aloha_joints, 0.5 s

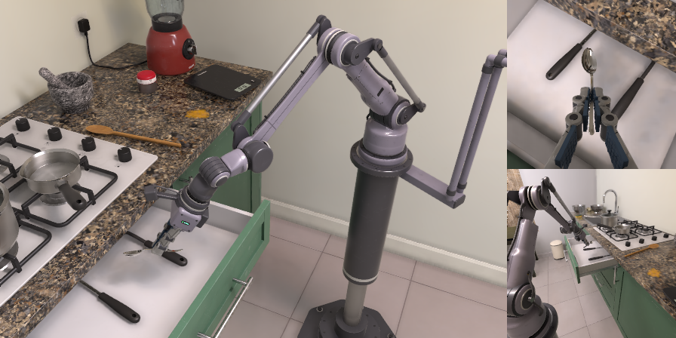R joints 0 44 128 -20 62 38, 654 -77 123, 46 -31 -83, -55 -84 1, 5. Camera 980 680 929, -49 -63 -60, -79 62 0
[0.008, 0.768, 2.229, -0.349, 1.090, 0.656, 0.05]

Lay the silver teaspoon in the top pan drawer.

[0.072, 0.976, 2.343, -0.314, 1.070, 0.586, 0.00]
